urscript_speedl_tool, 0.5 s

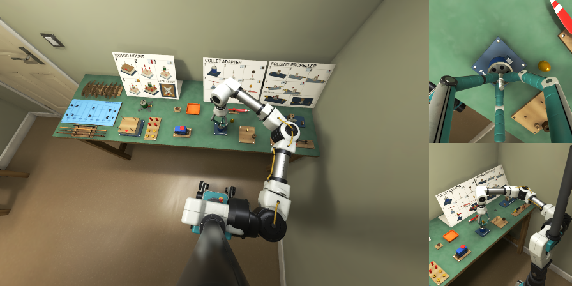R 43 855 470, 5 100 1, 99 -5 14, 7, tips 0 -9 199, 8 6 199, -10 4 199. Base. Camera 943, 0 93 36, 100 0 0

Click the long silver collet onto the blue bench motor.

speedl(in_tool([0.002, 0.000, 0.008, 0.00, 0.00, 0.00]), a=5)
rq_move(255)
set_thumb([0.000, 0.008, -0.003])
set_index([-0.007, -0.006, -0.004])
set_middle([0.010, 0.000, -0.004])
set_base([0.000, 0.000, 0.000])
